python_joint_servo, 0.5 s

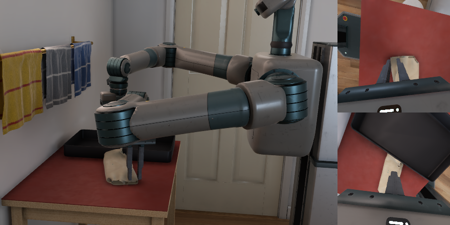R joints 98 32 -98 102 95 -85 -47, 601 -136 120, 0 0 -100, -90 -45 0, 0. L joints 82 20 -92 112 80 -88 23, 505 19 26, 1 0 -100, 93 36 1, 22. Torso joints 626. Base. Camera 272 1220 539, 10 -97 -23, -99 -11 3
right.servo_j([1.705, 0.559, -1.711, 1.781, 1.665, -1.475, -0.823])
right.gripper.move(0.000)
left.servo_j([1.427, 0.354, -1.606, 1.957, 1.397, -1.540, 0.404])
left.gripper.move(0.022)
torso.move(0.626)
base.move(0.000, 0.000, 0.000)

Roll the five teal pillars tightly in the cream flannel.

right.servo_j([1.707, 0.560, -1.710, 1.783, 1.667, -1.477, -0.822])
right.gripper.move(0.004)
left.servo_j([1.435, 0.362, -1.599, 1.966, 1.417, -1.550, 0.403])
